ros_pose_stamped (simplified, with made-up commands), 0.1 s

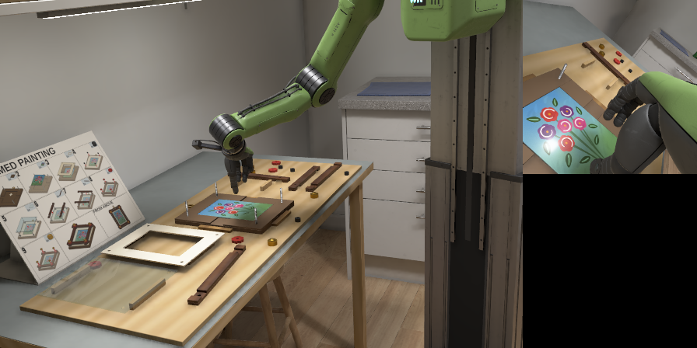R 289 -489 123, -10 -10 -99, -81 -56 14, 51, tips 15 14 124, 24 80 125, 6 80 125, -10 40 66. Base. Camera 1294 754 648, -63 -72 -30, -73 67 -7
pose: {position: {x: 0.2888, y: -0.4890, z: 0.1228}, orientation: {x: 0.884, y: -0.462, z: -0.022, w: 0.069}}
gripper: {position: 0.0510}
thumb: {thumb_x: 0.0150, thumb_y: 0.0139, thumb_z: 0.1243}
index: {index_x: 0.0237, index_y: 0.0799, index_z: 0.1253}
middle: {middle_x: 0.0062, middle_y: 0.0800, middle_z: 0.1251}
ring: {ring_x: -0.0101, ring_y: 0.0402, ring_z: 0.0660}
base: {forward: 0.0000, left: 0.0000, turn_left: 0.000}

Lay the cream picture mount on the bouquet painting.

pose: {position: {x: 0.2853, y: -0.4875, z: 0.1248}, orientation: {x: 0.884, y: -0.463, z: -0.021, w: 0.068}}
gripper: {position: 0.0515}
thumb: {thumb_x: 0.0151, thumb_y: 0.0135, thumb_z: 0.1243}
index: {index_x: 0.0237, index_y: 0.0800, index_z: 0.1253}
middle: {middle_x: 0.0061, middle_y: 0.0802, middle_z: 0.1251}
ring: {ring_x: -0.0101, ring_y: 0.0402, ring_z: 0.0664}
base: {forward: 0.0006, left: 0.0000, turn_left: 0.085}
